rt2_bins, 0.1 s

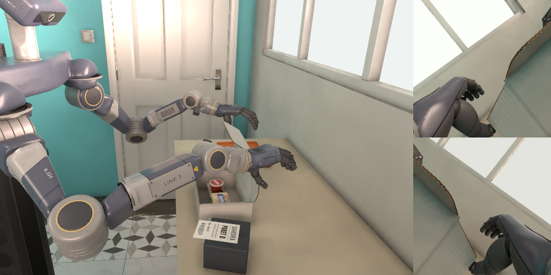R 710 -58 205, 50 31 -81, 69 42 59, 65, tips 15 7 124, 21 87 125, 4 87 126, -12 88 122, -28 89 109. L 653 284 205, 57 -13 -81, -79 17 -59, 64, tips 15 -7 125, 21 -87 125, 4 -87 125, -12 -87 122, -28 -90 109. Base. Camera 561 -825 599, -5 93 -36, 100 6 2

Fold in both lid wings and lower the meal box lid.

0 125 128 128 128 128 128 84 128 128 128 128 128 128 128 128 128 128 128 128 128 128 128 125 126 128 128 128 128 85 128 128 128 128 128 128 128 128 128 128 128 128 128 128 128 128 128 128
